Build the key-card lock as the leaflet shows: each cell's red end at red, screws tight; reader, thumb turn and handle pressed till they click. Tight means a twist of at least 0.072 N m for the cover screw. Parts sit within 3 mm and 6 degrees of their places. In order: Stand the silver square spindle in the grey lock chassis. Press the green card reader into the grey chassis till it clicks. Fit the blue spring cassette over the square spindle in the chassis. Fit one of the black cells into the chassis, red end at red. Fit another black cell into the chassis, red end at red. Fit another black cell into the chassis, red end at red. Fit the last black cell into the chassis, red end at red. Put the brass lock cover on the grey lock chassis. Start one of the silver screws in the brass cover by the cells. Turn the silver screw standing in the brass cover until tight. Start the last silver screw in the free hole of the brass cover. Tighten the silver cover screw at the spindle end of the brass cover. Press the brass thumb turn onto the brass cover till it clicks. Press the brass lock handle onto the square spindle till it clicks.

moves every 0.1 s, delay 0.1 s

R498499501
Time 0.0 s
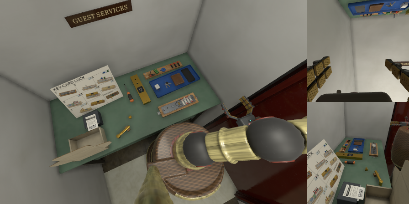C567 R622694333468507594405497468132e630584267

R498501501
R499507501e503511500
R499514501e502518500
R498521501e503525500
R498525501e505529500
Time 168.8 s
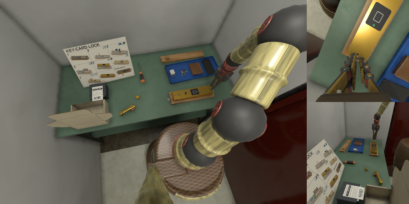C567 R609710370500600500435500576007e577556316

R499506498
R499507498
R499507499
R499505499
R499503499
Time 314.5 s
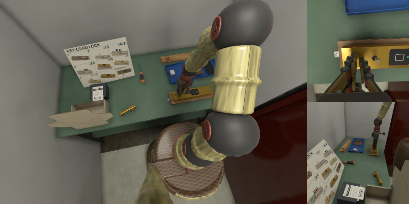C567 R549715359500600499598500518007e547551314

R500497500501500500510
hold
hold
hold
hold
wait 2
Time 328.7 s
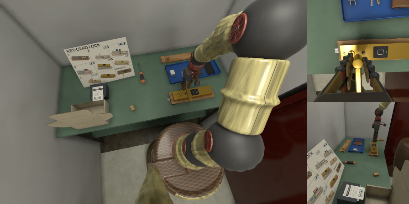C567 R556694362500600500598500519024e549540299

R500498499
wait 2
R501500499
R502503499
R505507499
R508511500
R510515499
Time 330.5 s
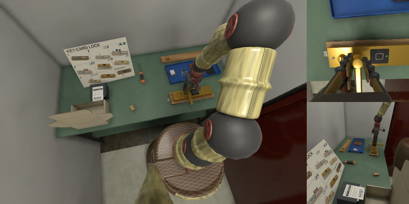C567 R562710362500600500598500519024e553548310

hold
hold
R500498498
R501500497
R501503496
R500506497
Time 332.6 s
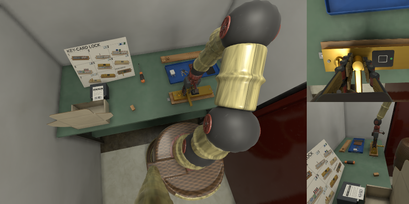C567 R562718362500600499598500519024e554554318

R500498498
R500496498
hold
hold
R500497498501500500511
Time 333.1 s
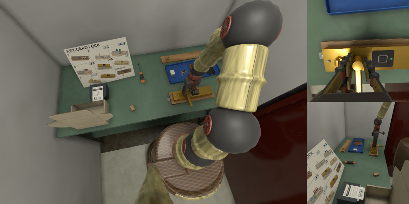C567 R562717361500600500598500519024e554553315

hold
R500497499500500500500
hold
hold
hold
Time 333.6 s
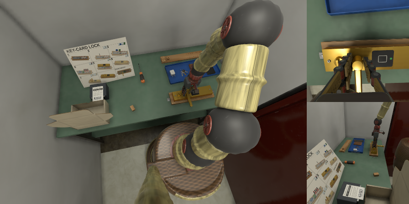C567 R562717361500600500598500519031e554553315

hold
hold
R500497499
R500494498
R500486498
R500475499
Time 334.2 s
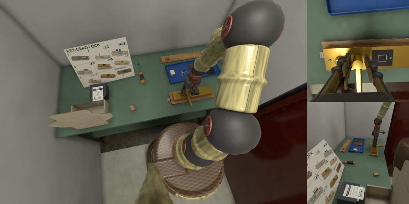C567 R562716361500600500598500519035e554552315

R500463500
R500456499
R500454498
R500454499
R500462500
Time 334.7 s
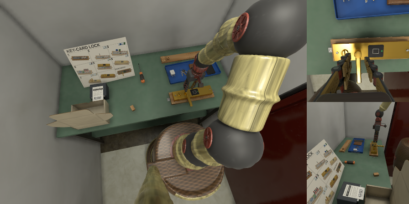C567 R562696361500600501598500519035e551542301

R500473500
R500484500
hold
hold
R501499499
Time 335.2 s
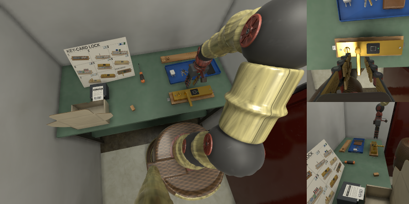C567 R562686361500600500598500518035e550537293

hold
hold
hold
hold
hold
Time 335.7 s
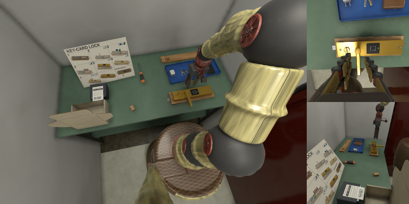C567 R562686361500600500598500518035e550537293

hold
hold
hold
hold
hold
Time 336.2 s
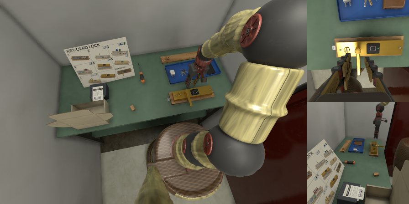C567 R562686361500600500598500518035e550537293

done
